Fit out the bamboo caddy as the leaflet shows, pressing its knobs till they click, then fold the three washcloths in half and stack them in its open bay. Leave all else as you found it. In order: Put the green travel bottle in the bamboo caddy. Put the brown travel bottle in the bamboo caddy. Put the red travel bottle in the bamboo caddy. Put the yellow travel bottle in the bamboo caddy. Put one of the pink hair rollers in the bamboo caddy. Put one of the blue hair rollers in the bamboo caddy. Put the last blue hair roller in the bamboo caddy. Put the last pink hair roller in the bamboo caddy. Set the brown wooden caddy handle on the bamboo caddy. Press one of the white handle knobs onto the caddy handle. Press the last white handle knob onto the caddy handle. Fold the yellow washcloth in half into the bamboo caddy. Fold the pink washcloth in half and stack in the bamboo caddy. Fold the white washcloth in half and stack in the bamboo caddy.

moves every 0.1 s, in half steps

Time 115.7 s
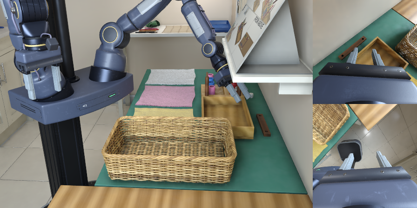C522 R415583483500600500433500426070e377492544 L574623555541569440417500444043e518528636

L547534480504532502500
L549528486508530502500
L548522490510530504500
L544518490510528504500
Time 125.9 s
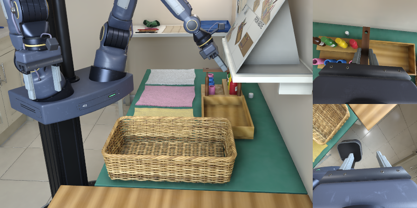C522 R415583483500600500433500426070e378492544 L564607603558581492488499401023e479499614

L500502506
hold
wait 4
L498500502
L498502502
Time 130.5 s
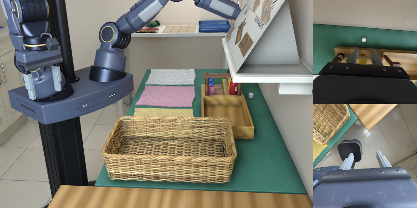C522 R415583483500600500433500426070e378492544 L595618627513599498487500401037e516527621

L520564507502500510500
L512566501502500506500
L508562498500500504500
L504550498500500504500
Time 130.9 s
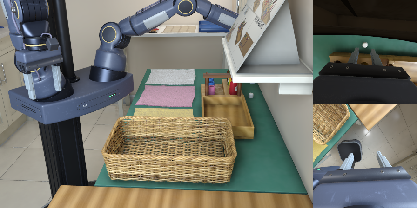C522 R415583483500600500433500426070e377492544 L599632627507600499487500401037e524541622

L502530502
L500516500
L500506500
L500500500
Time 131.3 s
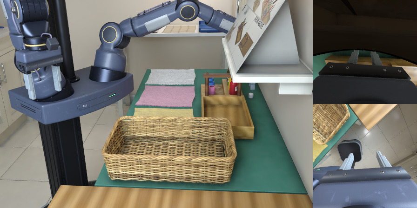C522 R415583483500600500433500426070e377492544 L599637627506600499487500401037e525545622

L498500500
hold
hold
hold
L498504500
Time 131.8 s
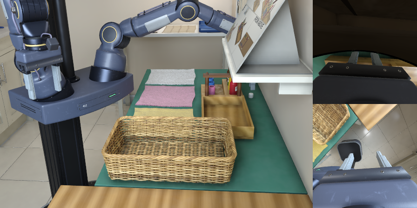C522 R415583483500600500433500426070e378492544 L599638627506600499487500401037e525545622

L498512500
L496522500
L496528500
L496530500500500502500
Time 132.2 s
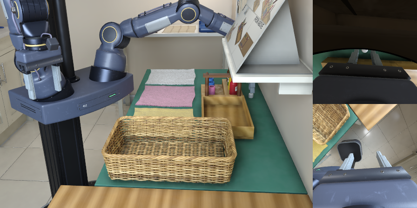C522 R415583483500600500433500426070e378492544 L599642627506600499487500401037e526547622

L496528502e504524492
L496522502
L496516500
hold
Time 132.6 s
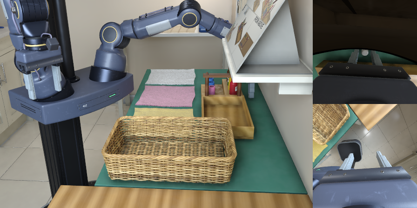C522 R415583483500600500433500426070e377492544 L599647627505600499487500401037e527551621

L498502500
hold
hold
L498496500500500500463
hold
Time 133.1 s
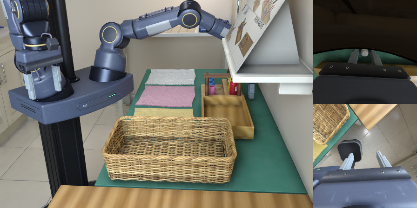C522 R415583483500600500433500426070e377492544 L599648627504600499487500401037e528552621

hold
hold
hold
hold
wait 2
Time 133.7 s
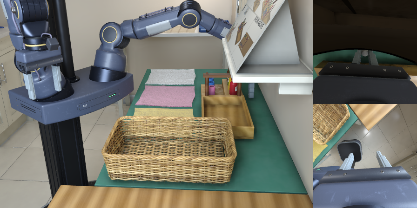C522 R415583483500600500433500426070e377492544 L599648627504600499487500401021e527552621

L498484502
L498466500
L498444500
L498430500
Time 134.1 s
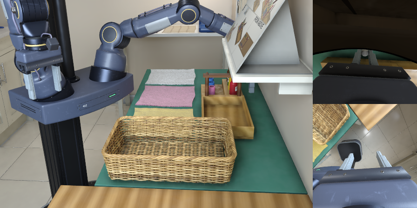C522 R415583483500600500433500426070e377492544 L599639627505600499487500401021e526548621

L498424500
L498426500
L496426498
L494426496
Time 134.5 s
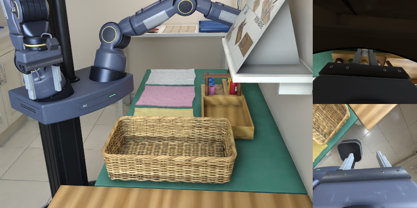C522 R415583483500600500433500426070e378492544 L599624627505600499487500401021e523539621

L487426485
L481426473
L475428469
L474428465
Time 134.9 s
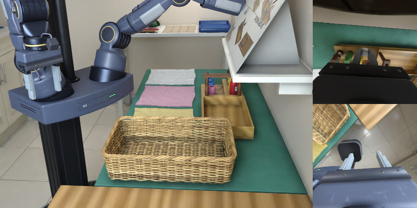C522 R415583483500600500433500426070e378492544 L595608621505600499487500401021e517529620

L470442461
L466456454
L460476450e467470471
L454488446
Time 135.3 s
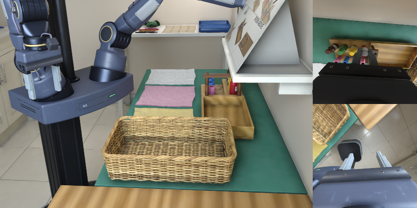C522 R415582483500600500433500426070e378492544 L587601611505600499487500401021e510521616

L454498448
L462500454
L475500469
L487500483
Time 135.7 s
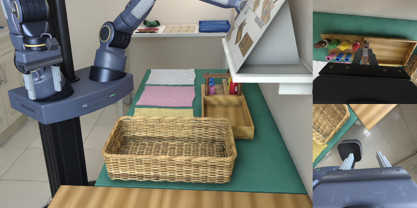C522 R415583483500600500433500426070e378492544 L581601603505600499487500401021e504517611

L492502494
hold
hold
L498498500
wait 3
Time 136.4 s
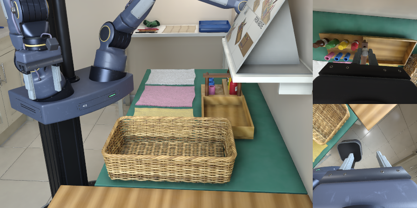C522 R415583483500600500433500426070e378492544 L580601602504600499487500401021e504517611

L498504502
L498510502
L496518500
L496524500
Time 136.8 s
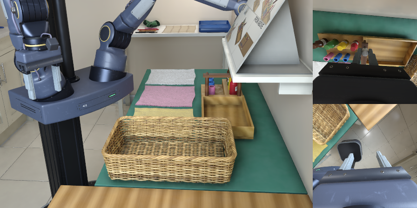C522 R415583483500600500433500426070e378492544 L580604602504600499487500401021e504517611

L496526500
L498522500
L498514502
L498510502
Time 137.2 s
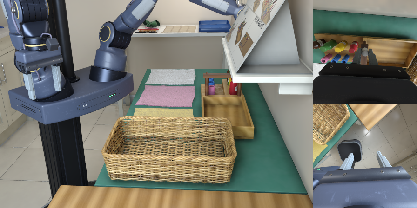C522 R415583483500600500433500426070e378492544 L580609602504600499487500401021e505519610

L498508502
L498510500
L498514500
L498516502
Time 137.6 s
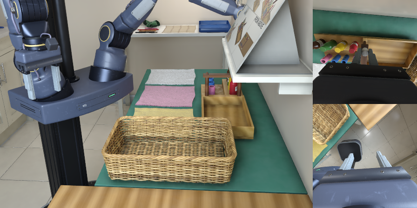C522 R415583483500600500433500426070e378492544 L580609602505600499487500401021e506519610

L498518502
L498520502
hold
hold
hold
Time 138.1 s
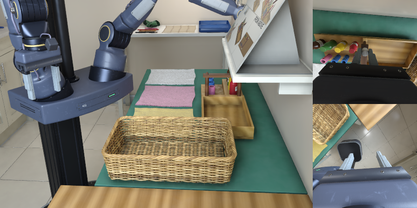C522 R415583483500600500433500426070e378492544 L580609602505600499487500401021e506519610

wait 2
L498512502
L498504502
L498498500
L496496500
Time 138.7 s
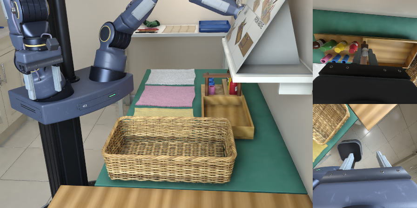C522 R416583483500600500433500426070e378492544 L580609601504600499487500401021e506519610

hold
hold
L498500502
L498502502
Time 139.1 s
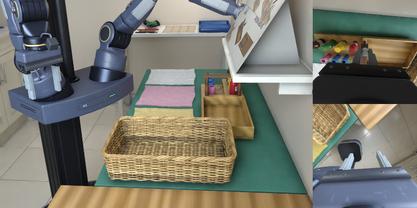C522 R415582483500600500433500426070e377492544 L579609601504600499487500401021e505519610

L498504502
L498504502
L498504500
hold
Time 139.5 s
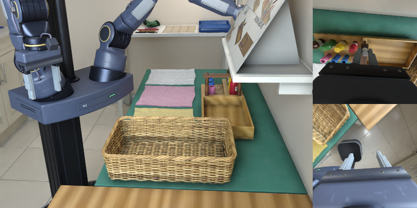C522 R415583483500600500433500426070e378492544 L579610602504600499487500401021e506519610

hold
hold
L500502500
L500506500
L500508500
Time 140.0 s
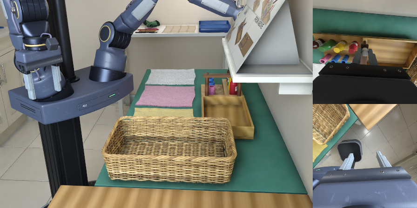C522 R415582483500600500433500426070e378492544 L579611602504600499487500401021e506519610

L500506500
L500508500
L500510500
hold
hold
L500512500
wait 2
